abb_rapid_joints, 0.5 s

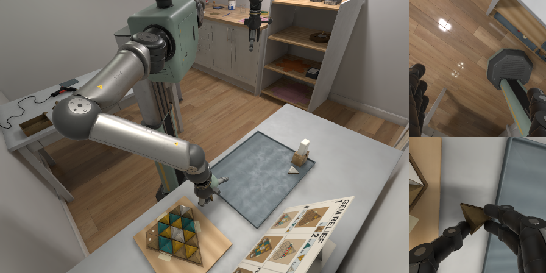R joints 73 95 -107 114 -52 2 34, 317 -446 928, 5 25 -97, 32 91 25, 16, tips 0 -18 145, 23 16 147, 0 16 147, -23 89 140. L joints 0 122 1 128 -69 25 -136, 367 422 1194, 0 0 -100, 0 -100 0, 126, tips 0 76 145, 23 -74 147, 0 -74 147, -23 -74 147. Torso joints 874. Base. Camera 465 -870 1653, -24 69 -68, 96 26 -7
T_ROB_R: MoveAbsJ [73.5,94.7,-107.0,113.8,-51.8,1.6,34.0], vmax, fine, tool0;
T_ROB_R: g_MoveTo 16.4;
T_ROB_R: Set_thumb [0.0,-18.3,144.5];
T_ROB_R: Set_index [23.0,16.5,146.8];
T_ROB_R: Set_middle [0.0,15.7,146.7];
T_ROB_R: Set_ring [-23.0,88.7,139.8];
T_ROB_L: MoveAbsJ [-0.4,122.4,1.3,128.4,-68.9,25.4,-136.2], vmax, fine, tool0;
T_ROB_L: g_MoveTo 126.1;
T_ROB_L: Set_thumb [0.0,75.7,144.9];
T_ROB_L: Set_index [23.0,-74.0,146.6];
T_ROB_L: Set_middle [0.0,-74.0,146.6];
T_ROB_L: Set_ring [-23.0,-74.0,146.6];
Set_torso [873.9];
Set_base [0.0,0.0,0.0];

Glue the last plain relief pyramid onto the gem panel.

T_ROB_R: MoveAbsJ [71.2,107.2,-109.6,103.6,-51.7,17.4,8.4], vmax, fine, tool0;
T_ROB_R: g_MoveTo 1.5;
T_ROB_R: Set_thumb [0.0,-13.4,143.0];
T_ROB_R: Set_index [23.0,13.0,145.6];
T_ROB_R: Set_middle [0.0,11.1,145.7];
T_ROB_R: Set_ring [-23.0,88.6,139.8];
T_ROB_L: MoveAbsJ [-0.4,122.7,1.6,128.3,-69.0,25.8,-136.3], vmax, fine, tool0;
Set_torso [871.3];
Set_base [0.0,0.1,0.0];
